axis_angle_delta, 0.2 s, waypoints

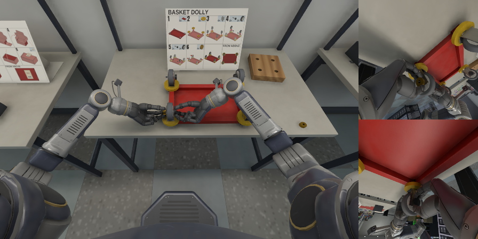R 476 8 85, -2 100 0, -25 -1 -97, 18, tips 12 30 124, 24 61 125, 6 64 125, -10 43 56, -22 42 51. L 473 70 86, 3 -100 1, -12 1 99, 19, tips 17 -29 124, 23 -64 124, 6 -64 124, -9 -40 61, -21 -40 55. Base. Head 0 57. Camera 104 0 598, 54 0 -84, 0 -100 0

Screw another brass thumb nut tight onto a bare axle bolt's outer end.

right position: -0.1 0.0 0.0; rotation: -0.02 1.00 0.02 24.6; gripper: 0.3; thumb: 0.4 1.8 -0.5; index: -0.1 -0.7 -0.3; middle: 0.0 -0.8 -0.3; ring: 0.0 0.0 0.0; little: 0.0 0.0 0.0
left position: -0.1 0.0 -0.1; rotation: 0.04 -1.00 0.00 25.0; gripper: 0.5; thumb: -0.2 -1.6 -0.5; index: -0.1 0.5 -0.2; middle: 0.0 0.7 -0.3; ring: 0.0 0.0 -0.3; little: 0.0 0.0 -0.2
base: 0.0 0.0 0.0
